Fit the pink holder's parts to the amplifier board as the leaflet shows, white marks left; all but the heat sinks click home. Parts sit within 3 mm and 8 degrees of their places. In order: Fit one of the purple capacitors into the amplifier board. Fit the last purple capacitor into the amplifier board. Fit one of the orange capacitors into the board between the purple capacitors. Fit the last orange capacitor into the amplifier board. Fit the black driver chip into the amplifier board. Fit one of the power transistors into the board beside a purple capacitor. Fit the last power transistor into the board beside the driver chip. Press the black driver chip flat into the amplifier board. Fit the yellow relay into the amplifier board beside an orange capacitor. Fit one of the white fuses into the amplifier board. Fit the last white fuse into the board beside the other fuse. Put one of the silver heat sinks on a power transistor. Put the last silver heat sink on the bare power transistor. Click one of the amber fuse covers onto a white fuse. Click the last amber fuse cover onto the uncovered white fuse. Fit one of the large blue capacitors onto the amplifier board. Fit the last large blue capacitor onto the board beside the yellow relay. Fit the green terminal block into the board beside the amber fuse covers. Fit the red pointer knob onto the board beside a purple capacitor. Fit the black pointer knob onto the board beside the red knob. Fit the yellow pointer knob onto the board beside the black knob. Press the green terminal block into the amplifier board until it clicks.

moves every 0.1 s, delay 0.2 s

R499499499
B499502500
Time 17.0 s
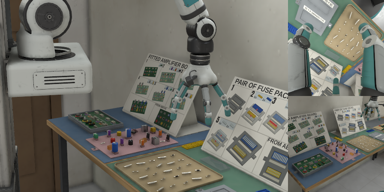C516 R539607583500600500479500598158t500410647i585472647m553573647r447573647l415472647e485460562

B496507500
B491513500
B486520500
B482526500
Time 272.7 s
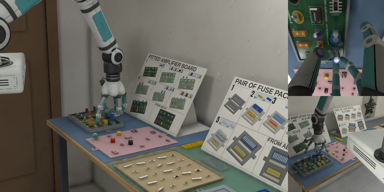C516 R467651713500600501592500461016t500484646i588471645m510513646r491512646l412472645e425503676

R499505498
R499505499
R499506499
hold
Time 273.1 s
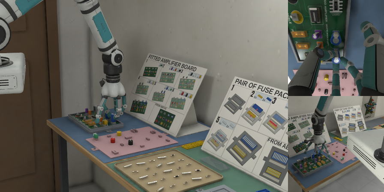C516 R467652713500600501592500461015t500485645i589471645m510513646r491512646l411471645e426504676

hold
R500501499t500511494m494492495r506492495
R499502498t500499500m500499500r500499500
R499502498m500501500r500501500
R499500498m500501500
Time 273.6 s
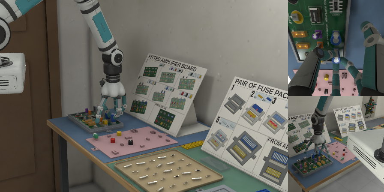C516 R467652713500600500592501461016t500484646i589471645m510513646r490513646l411471645e426504676

Rt500500499m500501499r500501499
Ri502500499m501501500r499501500l498499499
Rt500499500m502502500r499502500
Rt500499500r499502500
Rt500499500m501501500r499501500
hold
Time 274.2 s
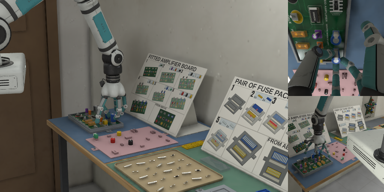C516 R467653713500600500592500461022t500481646i590471644m511515646r489515646l409471644e426504676

R499498499
R499494499
R499490499i508497496r500501500l492497496
R500485499t500499501i511496493m500501501r499501501l485495491
R499483497500499500500t500500501i521493486m500500501r500500501l480493486
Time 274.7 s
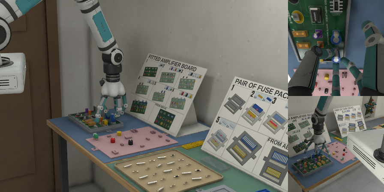C516 R467651713500600500592500461023t500480646i591471644m512516646r488516646l409471644e425503676

R497488490501494500500t500501499i516495489m499499499r501499499l486495489
R493496479501488500500t500500501m499500500r500499500l492497493
R488501463501479500500i503499497
R484503450502471499500t500499501r500501501
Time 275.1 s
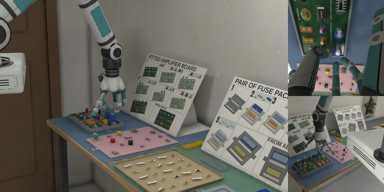C516 R466646710500600501594501467023t500481646i611464631m512516646r489516646l389464631e423499673

R482504447503469499500
R483505450502470500500i503499497
R485505453501471501500i503499497
R485506454501472501500i504499496
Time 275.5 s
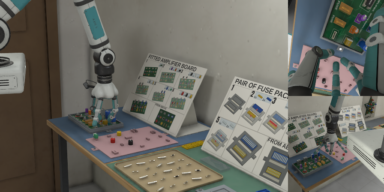C516 R459648690500600504600500508024t500480647i610464632m511517647r488516647l388463630e424493665

R486505457502474500500i503499497
R489503468501481500500
R493502482500489500500
R497501493
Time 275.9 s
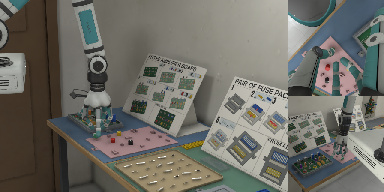C516 R453650672497600506589500545024t500480647i611464631m511517647r489516647l388463630e427491655

hold
hold
R499503501
R500508503
